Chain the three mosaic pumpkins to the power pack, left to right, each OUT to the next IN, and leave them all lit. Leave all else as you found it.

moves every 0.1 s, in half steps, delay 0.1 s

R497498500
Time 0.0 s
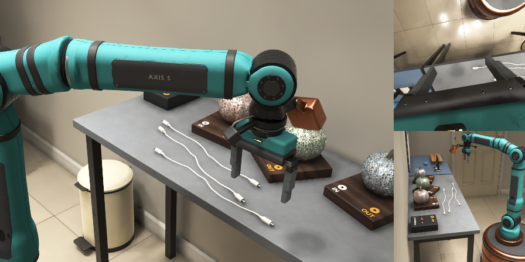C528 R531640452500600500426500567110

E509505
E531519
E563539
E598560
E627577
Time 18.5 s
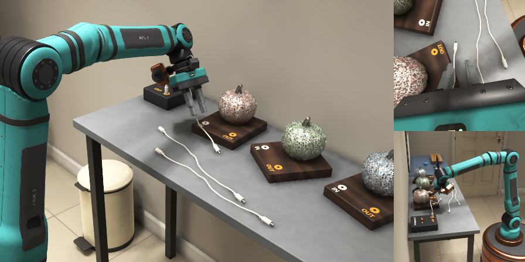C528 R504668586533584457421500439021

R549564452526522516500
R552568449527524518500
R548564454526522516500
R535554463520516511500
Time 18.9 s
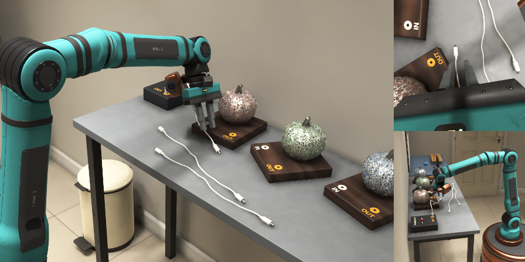C528 R512678578520592466414500449022

R523544474513508505500
R510536483
R505532490
R501520494
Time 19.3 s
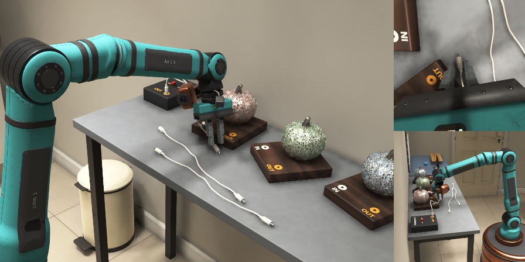C528 R518687573513596474411500455022

hold
R499500498
hold
hold
R499498498500500500478
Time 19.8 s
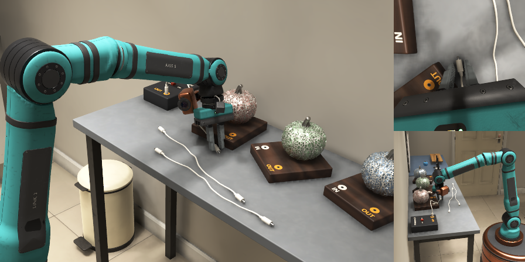C528 R518690572513596474411500455022

hold
hold
hold
R497484499504502502500
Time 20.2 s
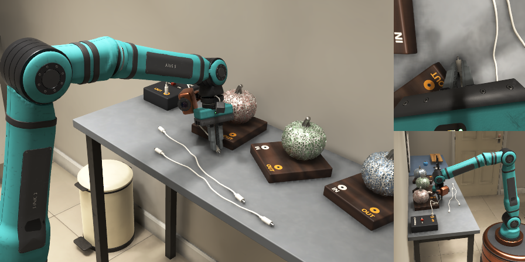C528 R518690572513596474411500455011

R497460499513506506500
R496432505526512512500
R493408516542518517500
R489404532555524522500
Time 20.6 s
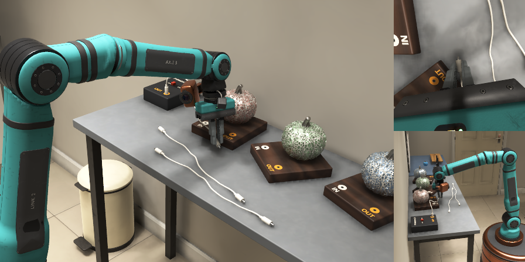C528 R518683573508598483409500459011

R487412546563528523500
R485428555567530522500
R482438559571532518500
R480448560571534514500
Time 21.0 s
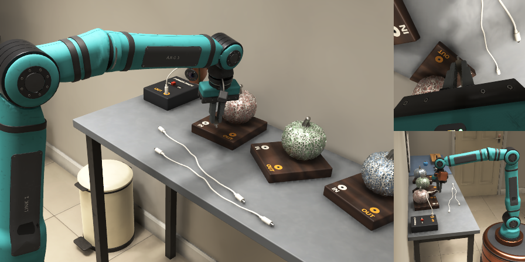C528 R516669581495598519403500475011

R479462560571534510500
R478476562571536507500
R479492563573536502500
R482512560568536500500
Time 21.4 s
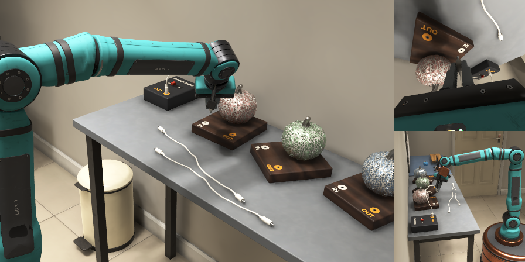C528 R512663592497581558400500495011

R485538553559530497500
R491560540543522496500
R495570525524512497500
R497558511512506498500
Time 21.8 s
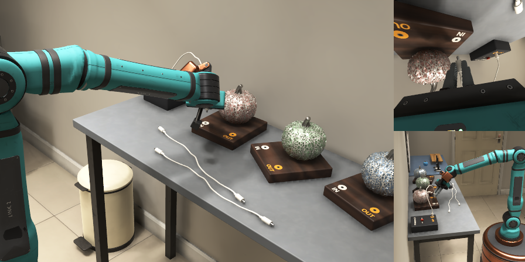C528 R510669601510558581401500512011

R498534505
hold
hold
hold
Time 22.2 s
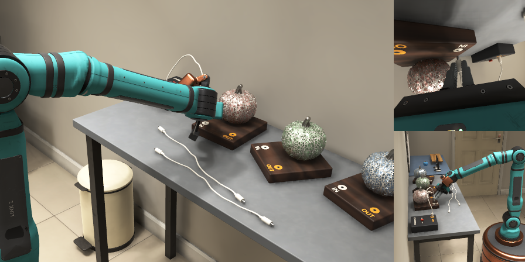C528 R510675602511555583401500513011

hold
hold
hold
R498496501
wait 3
R496506506
R495512510
R495516510
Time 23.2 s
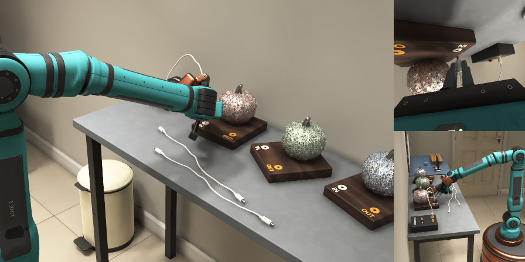C528 R510676602511555583401500513011

R498512505
R498510501
R497510499
R497512499
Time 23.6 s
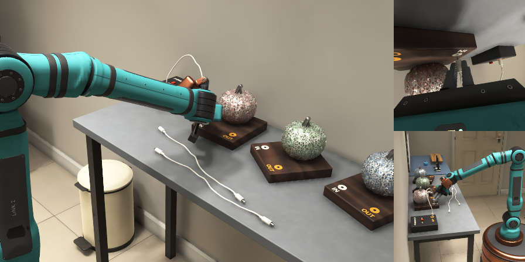C528 R510678604511555583401500513011

R497512499
R499514498
R499518498
R497520499
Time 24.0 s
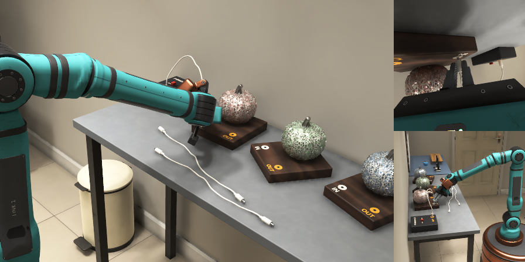C528 R510680604511554583401500513011

R497518499
R498518501
R498512501
R498502501
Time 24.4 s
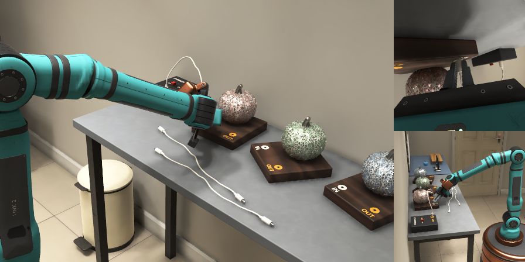C528 R510682603511554584401500513011

R498498501
R498496501
hold
hold
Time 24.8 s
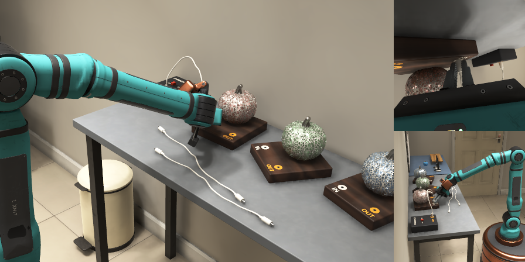C528 R510682604511555583401500513011

R497496499500500500517
hold
R497496499
hold
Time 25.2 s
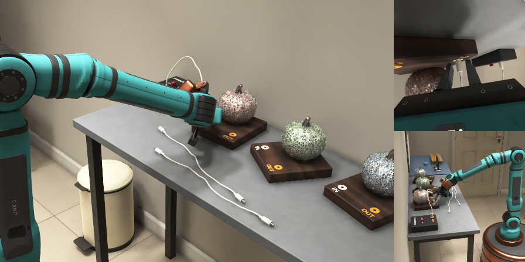C528 R510681604511556582401500513028

R498496494
R494490470
R490482442498504501500
R484478425488518502500
R477480425476534504500
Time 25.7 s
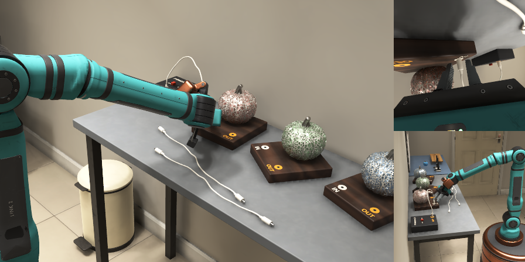C528 R509680598512556582401500514028

R478486442469544508500
R481490458469546510500
R483492470472546511500
R485494474473546513500
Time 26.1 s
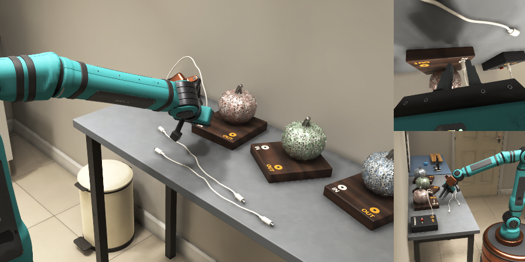C528 R505678588527570566408499538028

R482492474471548515500
R481492471471550519500
R480492465470556524500
R479492461470564530500
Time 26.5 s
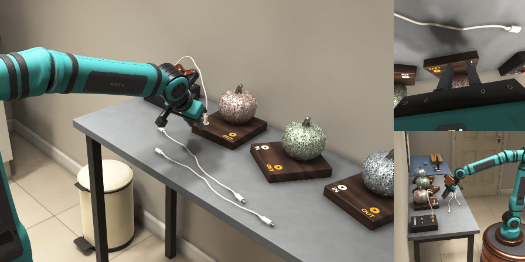C528 R502677584535582545422499563028

R477492460470568533500
R476492461473568536500
R474492460477568539500
R472492461481568544500
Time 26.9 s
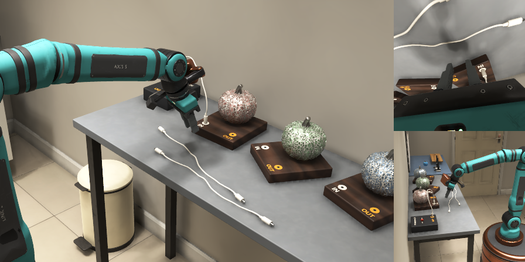C528 R499676577530594516453500588028

R471492462485568545500
R472490462491568547500
R471492461496566547500
R473490460500566548500
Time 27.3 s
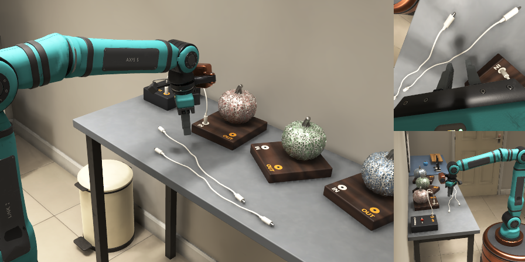C528 R494675571507600501492500600028

R472492462505566548500
R473492464509566547500
R472492463513566545500
R473490462518566542500
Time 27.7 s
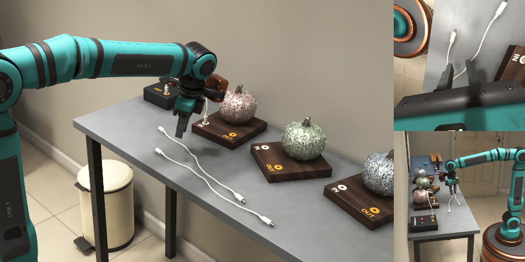C528 R489674564480598507532500595028

R473490465521566540500
R475490467525562535500
R480490473522552529500
R484492480518538520500
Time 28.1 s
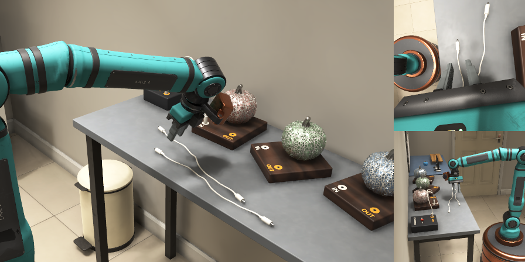C528 R485672558465588531566500576028

hold
R495498496504508503500
hold
hold
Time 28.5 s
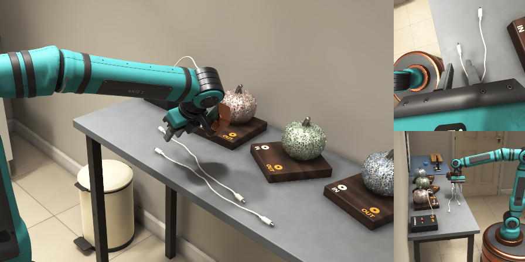C528 R484672556464584541575500566028

hold
R486518515
R472540531
R457562549
R452568553
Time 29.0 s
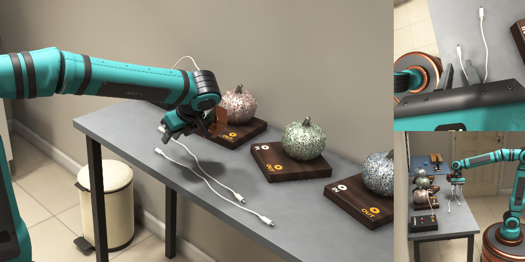C528 R481676560464584540575500567028

R459562545
R471552530
R482542517
R490536510
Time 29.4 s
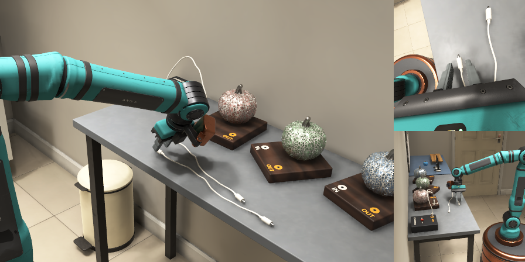C528 R475686567464584540575500567028

R494522506
R497510502
hold
hold
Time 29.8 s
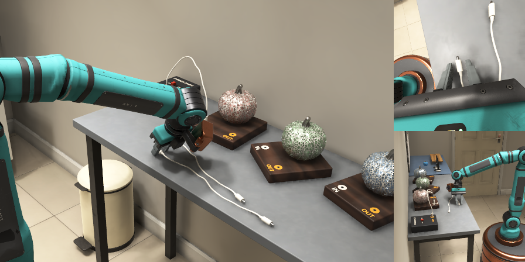C528 R474691568464584540575500567028

R497498499500500500471
hold
hold
hold
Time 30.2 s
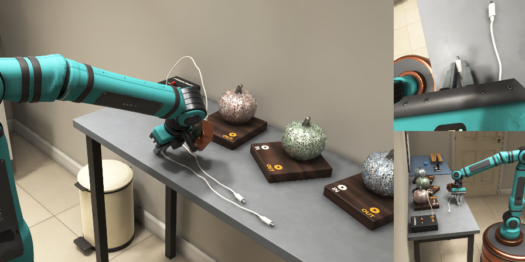C528 R474691568464584540575500567012

R499486498496496498500
R499462498491490492500
R509438495482480480500
R526422493472468469500
R549430488468458460500
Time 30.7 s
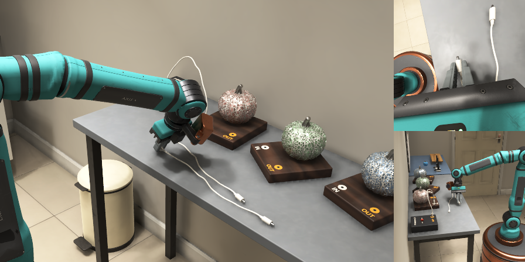C528 R474686568466587534571500570012

R575448485463454454500
R592466480466452448500
R602474479471452445500
R602478481474452441500
